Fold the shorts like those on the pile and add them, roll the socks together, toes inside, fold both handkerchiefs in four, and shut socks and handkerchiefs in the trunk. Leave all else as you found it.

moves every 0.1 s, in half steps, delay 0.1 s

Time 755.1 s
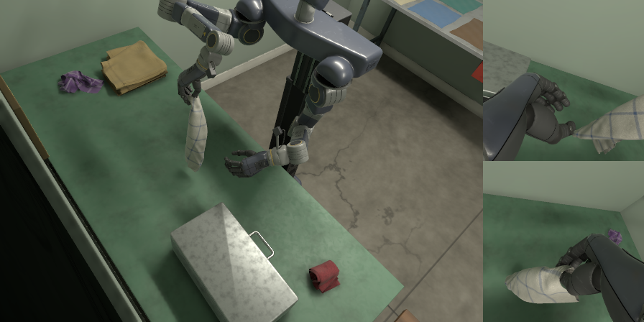C553 R474714473513599491401513499000t515549621i521559626m504553623r487550622l472553609e452668543 L511744437429546553560500580025t515473625i521434626m504433626r487433622l473431609e586764493

R494502489498520487500e503494497 L504490501501490501500
R493502490497520489500e501500496 L503490503500490500500
R494502492498520490500e501498496 L503490506500490500500t500501500m500499500
R494502492498520490500e503496494 L503490506500490500500
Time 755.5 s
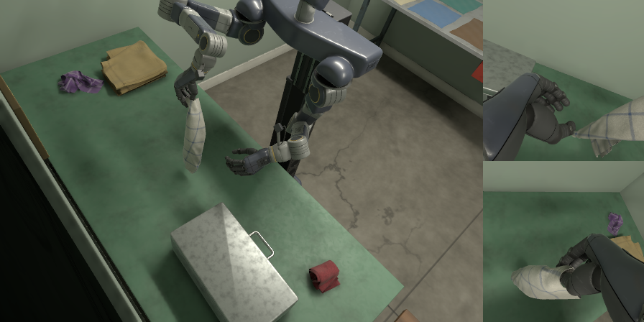C553 R472715471520597487403522514000t515549621i520559626m504553623r487550622l472553609e453668542 L512742437425545548554500584025t515473625i521433626m504433626r487432622l473430609e584763497

R494502492498520490500 L504490504500490500500i500499500r500499500l500499500e485490525
R494502492497520489500 L504490504500490500500e485488525
R494504492498520487500 L503492503501490501500e491490524
R494502492500520489500 L502492504500490503500
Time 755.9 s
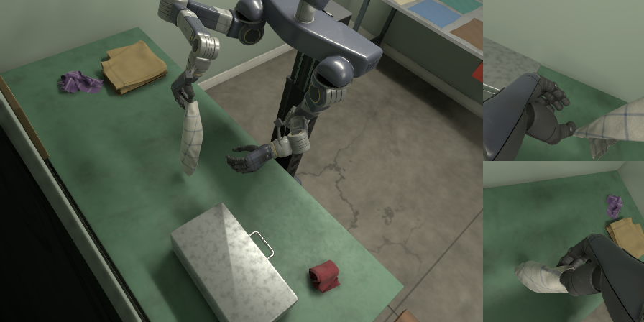C553 R471716468526595482409530528000t515549621i520559626m504553623r487550622l472553609e453668541 L512740438421545542547500588027t514474625i521432626m504432626r487431622l472430609e581760502

R495502490498520490500 L502490504499490501500m500499500
R495502490498518490500 L503490506500490500500
R495502490498518490500e501496499 L503490506500490500500t501501500l500499500
R494502492497520489500e503494497 L503490506500490500500
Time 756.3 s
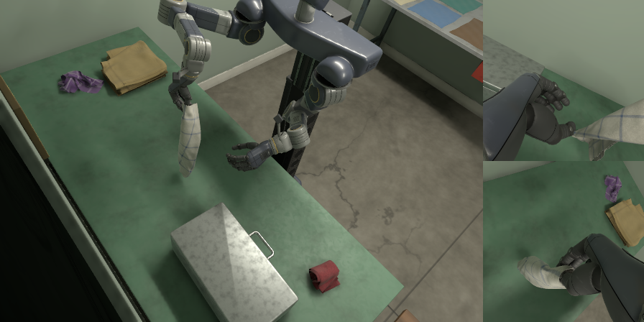C553 R469716466531592477417538540000t515549621i520559626m504553623r487550622l472553609e452670539 L512739438418544536540500592027t515474625i521432626m504431626r487431622l472429609e580758508

R495502493498520487500e500504497 L503490506500490500500
R495504493498520487500 L503490506501490501500
R495502490498520490500 L502490504500490503500t500501500i500499500r500499500
R495502490498520490500 L500492506500490500500e491474533
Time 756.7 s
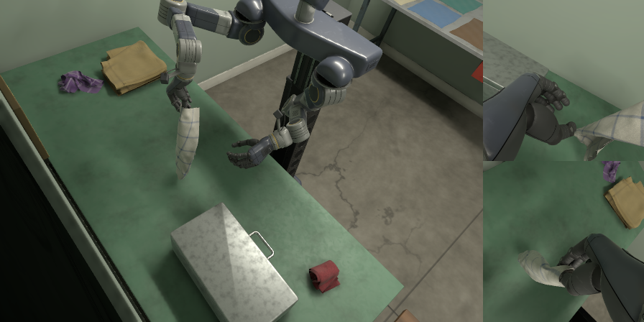C553 R468717464535589471428546552000t515549621i520559626m504553623r487550622l472553609e452670539 L512736439415544529533500595029t515475625i521432626m504431626r487431622l472429609e579755514

R497502492498518490500e501498496 L503492506500490500500e486472533
R498500496498510493500e503492500 L504494504e490484520
R501498499500504497500 L503498503
hold
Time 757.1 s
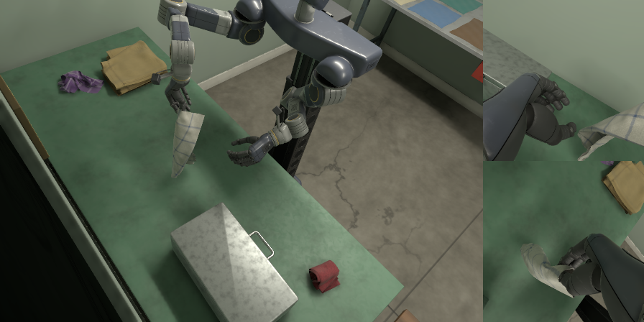C553 R467717462537586466436550558000t515549621i520559626m504553623r487550622l472553609e452670538 L512735440413544525527500596030t515476625i521431626m504431626r487430622l472429609e577750520

hold
hold
hold
hold
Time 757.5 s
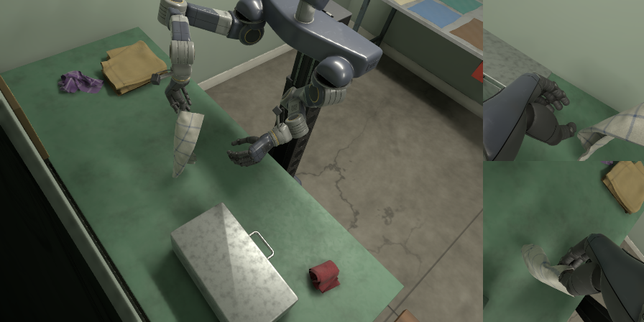C553 R467717462537587466436550559000t515549621i520559626m504553623r487550622l472553609e453670538 L512735439413543525527500596030t515476625i521431626m504431626r487430622l472429609e577750520

hold
hold
hold
hold
